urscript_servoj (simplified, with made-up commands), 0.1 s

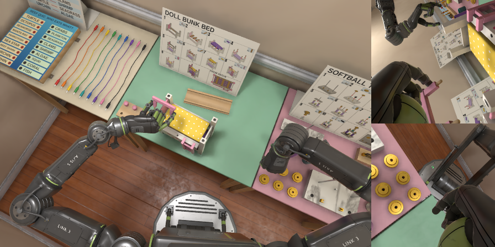R joints 133 51 -121 115 -55 91 56, 369 -242 953, 42 -1 -91, -91 1 -42, 40, tips 15 9 124, 15 85 126, 6 44 74, -10 40 66, -21 39 60. L joints 94 75 -85 115 -31 31 49, 488 167 1050, 85 -45 -29, 44 89 -8, 53, tips 15 0 124, 15 -92 126, 6 -45 62, -11 -42 56, -22 -42 51. Torso joints 305. Base. Camera 190 57 1829, 31 3 -95, 7 -100 -1
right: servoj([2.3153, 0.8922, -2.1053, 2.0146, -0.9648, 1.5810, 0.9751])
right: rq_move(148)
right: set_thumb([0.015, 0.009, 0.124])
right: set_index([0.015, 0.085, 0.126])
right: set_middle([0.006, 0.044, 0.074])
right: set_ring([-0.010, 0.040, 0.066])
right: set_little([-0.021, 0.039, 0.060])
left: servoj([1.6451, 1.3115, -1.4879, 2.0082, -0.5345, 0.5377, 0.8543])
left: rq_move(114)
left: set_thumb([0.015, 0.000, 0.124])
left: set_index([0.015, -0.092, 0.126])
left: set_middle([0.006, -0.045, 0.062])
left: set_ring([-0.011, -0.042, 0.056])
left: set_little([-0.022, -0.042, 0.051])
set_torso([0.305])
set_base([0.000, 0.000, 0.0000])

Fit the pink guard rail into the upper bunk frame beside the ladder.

right: servoj([2.3145, 0.8865, -2.1042, 2.0132, -0.9631, 1.5798, 0.9779])
right: rq_move(149)
right: set_ring([-0.010, 0.041, 0.066])
left: servoj([1.6417, 1.3124, -1.4860, 2.0051, -0.5289, 0.5404, 0.8483])
left: rq_move(154)
left: set_thumb([0.016, -0.017, 0.125])
left: set_index([0.016, -0.075, 0.126])
left: set_middle([0.006, -0.045, 0.063])
left: set_ring([-0.011, -0.043, 0.055])
left: set_little([-0.021, -0.041, 0.051])
set_base([-0.010, -0.031, 0.0474])
